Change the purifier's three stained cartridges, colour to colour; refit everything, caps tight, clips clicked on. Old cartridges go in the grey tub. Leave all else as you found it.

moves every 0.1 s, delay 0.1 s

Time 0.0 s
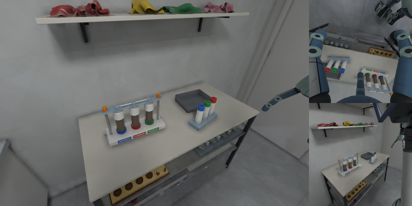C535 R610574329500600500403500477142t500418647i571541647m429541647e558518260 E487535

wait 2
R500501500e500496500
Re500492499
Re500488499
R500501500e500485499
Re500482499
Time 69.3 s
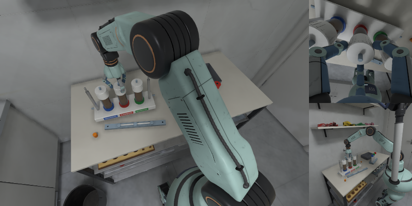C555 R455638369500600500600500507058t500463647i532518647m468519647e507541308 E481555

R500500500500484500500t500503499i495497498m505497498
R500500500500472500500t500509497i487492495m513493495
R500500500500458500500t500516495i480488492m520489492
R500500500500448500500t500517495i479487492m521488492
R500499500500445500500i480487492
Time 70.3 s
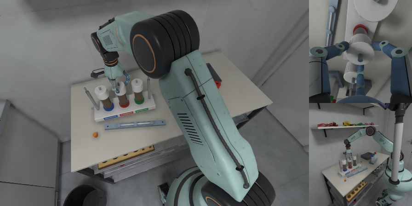C555 R455638369500600500481500598054t500465646i530518646m469518646e507541308 E481555

R500499500500444500500
R500499500500444499500
R500499500500444499500
R501500500500444500500
R501500500500444500500
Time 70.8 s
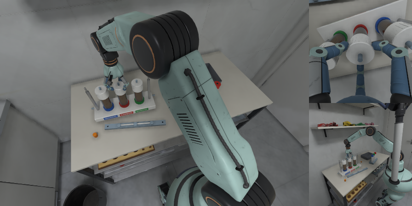C555 R455638369500600500405500531054t500465646i530518646m469518646e507541308 E481555

R500499500500444500500
R500499500500444500500
R500499500500444500500
R500499500500443500500
R500500500500443500500
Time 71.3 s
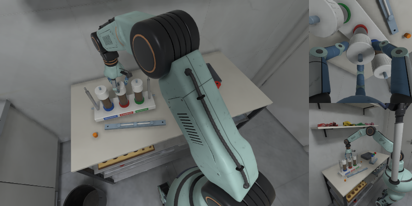C555 R455637369500600500427500431054t500465646i530518646m469518646e507541308 E481555

R500500500500444500500
R500499500500445500500
R500500500500444500500
R500500500500447500500
R500500500500468500500
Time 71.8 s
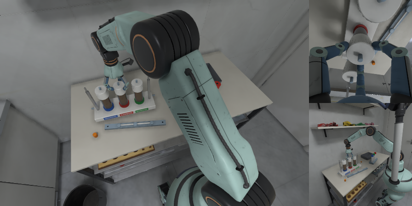C555 R455637369500600500523500403054t500465646i530517646m469518646e507541308 E481555

R500500500500489500500
hold
hold
R500491500
R500482500
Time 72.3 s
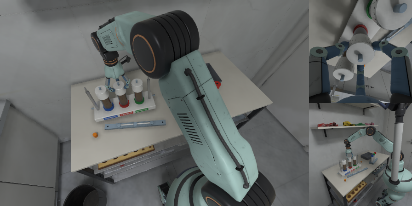C555 R455636369500600500532500405054t500465646i530517646m469518646e507541308 E481555

R500476500
R501475501500501500500
R502479508500506500500
R506487517500514500500
R512495531500527500500
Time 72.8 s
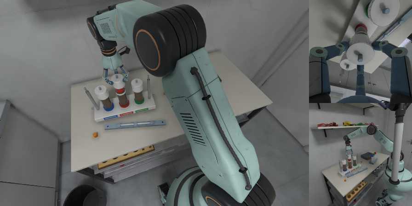C555 R456625373500600500522500402054t500465646i530517646m469518646e509539308 E481555

R517500543500539500500
R521509545500545500500
R523515541500547500500
R525521535501547499500
R526526531501547499500
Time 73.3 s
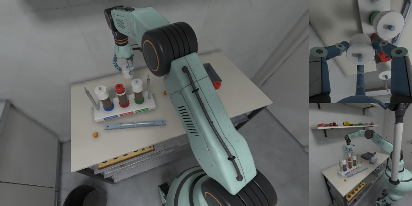C555 R467630395500600500443500418054t500465646i530517646m469518646e511554322 E481555

R529530528501548500500
R531533526501548500500
R533536524501547500500
R534539524501545500500
R534540524501542500500
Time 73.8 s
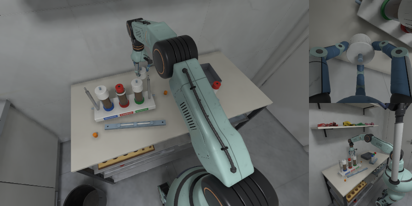C555 R484649410500600500400500494054t500465646i530517646m469518646e518567332 E481555

R533542523501537500500
R529543520500528500500
R522543516500518500500
R511536509501509500500
R504527503
